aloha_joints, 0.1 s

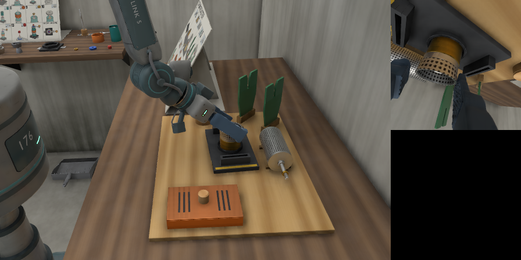R joints 3 52 117 -33 -39 8, 655 50 922, 68 31 -67, -41 91 0, 68. Torso joints 307. Base. Camera 569 -651 1362, 1 84 -55, 100 -3 -4
[0.057, 0.910, 2.042, -0.582, -0.677, 0.143, 0.75, 0.307, 0.000, 0.000, 0.000]

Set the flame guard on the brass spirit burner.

[0.067, 0.847, 2.105, -0.595, -0.678, 0.146, 0.75, 0.307, 0.000, 0.000, 0.000]
